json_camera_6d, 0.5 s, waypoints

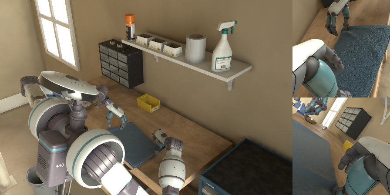R 74 297 1887, -14 52 84, -31 -83 46, 45, tips 21 25 153, 30 91 155, 6 91 155. L -202 186 1903, -13 85 51, -99 -14 -3, 56, tips 21 -20 153, 30 -96 155, 6 -96 155. Camera 1255, -3 -86 -50
{"right": {"position": [0.074, 0.297, 1.887], "rotation": [-0.941, 0.195, -0.277, -0.309, -0.831, 0.463], "gripper": 0.045, "thumb": [0.021, 0.025, 0.153], "index": [0.030, 0.091, 0.155], "middle": [0.006, 0.091, 0.155]}, "left": {"position": [-0.202, 0.186, 1.903], "rotation": [-0.050, 0.512, -0.858, -0.990, -0.140, -0.026], "gripper": 0.056, "thumb": [0.021, -0.020, 0.153], "index": [0.030, -0.096, 0.155], "middle": [0.006, -0.096, 0.155]}}

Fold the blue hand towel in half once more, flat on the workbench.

{"right": {"position": [0.096, 0.280, 1.921], "rotation": [-0.946, 0.190, -0.262, -0.300, -0.816, 0.494], "gripper": 0.048, "thumb": [0.019, 0.023, 0.154], "index": [0.030, 0.091, 0.155], "middle": [0.006, 0.091, 0.155]}, "left": {"position": [-0.202, 0.186, 1.904], "rotation": [-0.049, 0.511, -0.858, -0.990, -0.140, -0.027], "gripper": 0.056, "thumb": [0.021, -0.020, 0.153], "index": [0.030, -0.096, 0.155], "middle": [0.006, -0.096, 0.155]}}
